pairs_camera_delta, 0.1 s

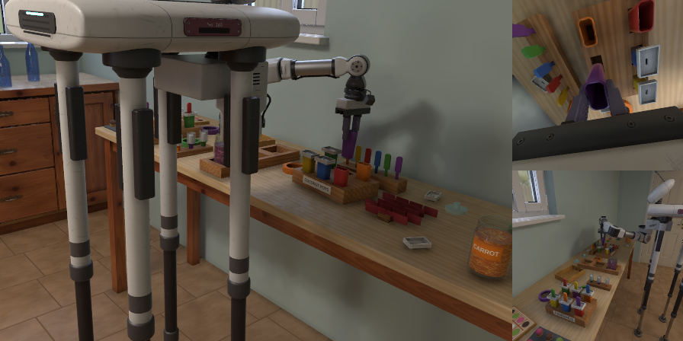R 302 -112 1582, -6 95 31, -82 13 -56, 27. Base. Camera 1407, 4 -95 -31

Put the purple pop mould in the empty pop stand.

position x=-1 y=+27 z=+9 rotation rx=+0.0 ry=+0.0 rz=-0.1 grip=-6 | base forward=+0 left=+0 turn_left=+0.0
